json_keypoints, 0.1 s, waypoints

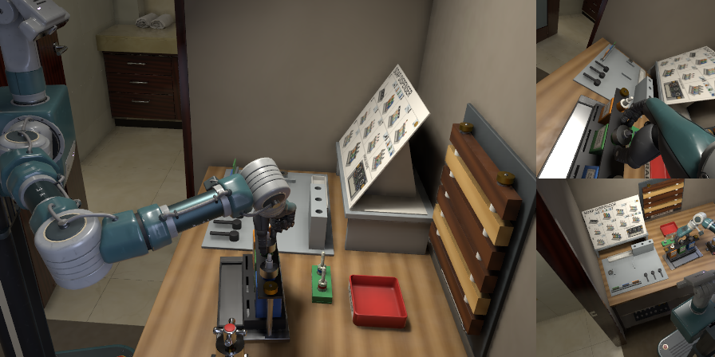R 543 -315 153, 0 0 -100, 39 92 0, 41, tips 15 19 124, 24 75 125, 6 75 125, -10 40 66, -21 39 59. Base. Camera 375 -1135 750, 18 86 -47, 98 -19 2
{"arm": {"points": [542.7, -315.4, 273.0, 530.7, -343.5, 153.0, 554.7, -286.9, 153.1], "thumb": [14.9, 18.5, 124.2], "index": [24.1, 75.2, 125.3], "middle": [6.3, 74.8, 125.1], "ring": [-9.6, 40.1, 65.6], "little": [-21.4, 39.2, 59.5]}, "base": [0.0, 0.0, 0.000]}

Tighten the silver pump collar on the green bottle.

{"arm": {"points": [543.7, -315.1, 273.2, 544.2, -340.4, 153.1, 543.0, -288.8, 153.3], "thumb": [14.9, 23.4, 124.2], "index": [24.1, 70.3, 125.3], "middle": [6.3, 70.0, 125.1], "ring": [-9.6, 40.0, 65.6], "little": [-21.0, 39.3, 59.3]}, "base": [-0.1, 0.0, 0.000]}
